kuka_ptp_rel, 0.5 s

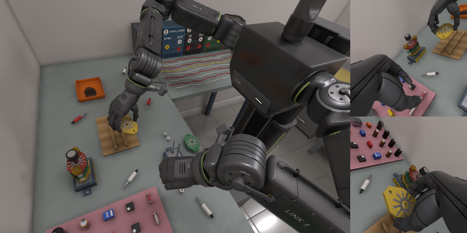R joints 111 31 -115 104 70 -49 62, 559 -53 163, 0 0 -100, 93 38 0, 48, tips 13 10 105, 18 71 106, 4 71 105, -10 68 102, -23 67 92. L joints 66 59 -54 116 80 -70 32, 499 170 202, -11 -23 -97, -90 43 0, 15, tips 12 -20 105, 12 -59 106, 5 -37 62, -9 -33 55, -18 -33 50. Torso joints 697. Base. Camera 612 335 619, -34 -59 -73, -91 41 9

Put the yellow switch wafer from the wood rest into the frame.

R: PTP_REL {A1 1.78, A2 -11.06, A3 2.08, A4 -3.06, A5 0.80, A6 -13.82, A7 21.37}
R: GRIP(33.1)
L: PTP_REL {A1 0.07, A2 -0.05, A3 0.01, A4 0.00, A5 0.01, A6 -0.08, A7 0.05}
L: GRIP(15.0)
